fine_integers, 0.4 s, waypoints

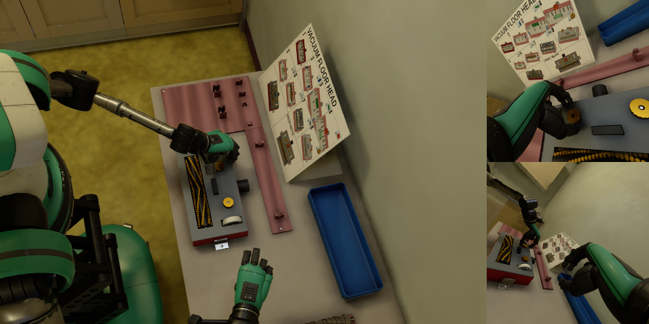R 476 -222 953, 32 56 -77, 36 68 64, 23, tips 15 28 125, 24 66 126, 6 66 125, -10 41 66, -21 39 60. L 504 127 825, 3 -5 -100, -96 -30 -2, 44, tips 17 -14 125, 23 -73 126, 7 -73 125, -10 -40 66, -21 -39 59. Base. Camera 295 -560 2171, 17 44 -88, 96 -27 5
47621,-22221,95299,6834,27062,9816,2323,1480,2766,12453,2423,6596,12550,643,6583,12505,-1019,4065,6621,-2114,3890,5986,50361,12680,82545,25131,-18531,826,4429,1687,-1354,12473,2349,-7286,12578,661,-7280,12509,-998,-4047,6585,-2106,-3927,5942,0,0,0

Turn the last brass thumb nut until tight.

47664,-22202,95275,6837,27066,9805,2330,1470,2788,12450,2424,6591,12552,644,6567,12499,-1024,4071,6628,-2154,3873,5980,52156,13982,82443,25147,-18540,810,2792,1195,-2045,12370,2351,-7280,12580,664,-7281,12510,-1004,-4002,6620,-2067,-3896,5932,13,0,1
